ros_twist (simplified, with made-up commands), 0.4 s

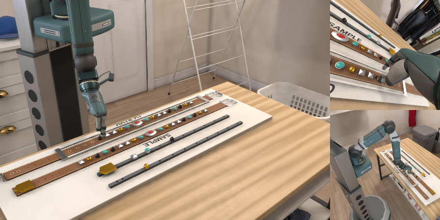R 448 -270 778, 1 -1 -100, 80 -60 1, 14, tips 15 26 125, 15 67 125, 7 44 74. Base. Camera 1165 -978 1382, -48 74 -47, 84 55 0

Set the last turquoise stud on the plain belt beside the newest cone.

twist: {linear: {x: 0.195, y: 0.029, z: 0.016}, angular: {x: -0.01, y: 0.00, z: 0.25}}
gripper: {position: 0.014}
thumb: {thumb_x: 0.000, thumb_y: 0.000, thumb_z: 0.000}
index: {index_x: 0.000, index_y: 0.000, index_z: 0.000}
middle: {middle_x: 0.000, middle_y: 0.000, middle_z: 0.000}
cmd_vel: {linear: {x: 0.000, y: 0.000}, angular: {z: 0.000}}
